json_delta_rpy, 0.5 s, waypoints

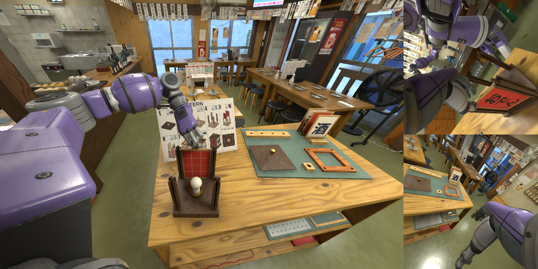R 420 -361 354, 0 0 -100, 100 0 0, 96, tips 15 -12 123, 21 106 124, 4 106 125, -13 107 122. L 404 309 238, 31 -37 -88, 67 74 -8, 16, tips 15 -32 125, 24 -62 126, 6 -62 125, -10 -40 66. Base. Head 40 37. Camera 132 56 556, 61 51 -60, 65 -76 0

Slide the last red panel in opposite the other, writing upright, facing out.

{"right": {"position": {"x": 0.2, "y": -0.1, "z": -0.1}, "thumb": {"thumb_x": -0.1, "thumb_y": 0.0, "thumb_z": 0.0}}, "left": {"position": {"x": 59.0, "y": -5.8, "z": -5.6}, "rotation": {"roll": 4.1, "pitch": 4.2, "yaw": 32.0}, "thumb": {"thumb_x": -0.1, "thumb_y": 0.4, "thumb_z": 0.0}, "index": {"index_x": 0.1, "index_y": -0.3, "index_z": 0.3}, "middle": {"middle_x": 0.5, "middle_y": -0.1, "middle_z": -0.2}, "ring": {"ring_x": 0.0, "ring_y": 0.0, "ring_z": 0.1}}, "base": {"forward": -0.1, "left": 0.1, "turn_left": 0.0}, "head": {"pan": 0.1, "tilt": -0.1}}
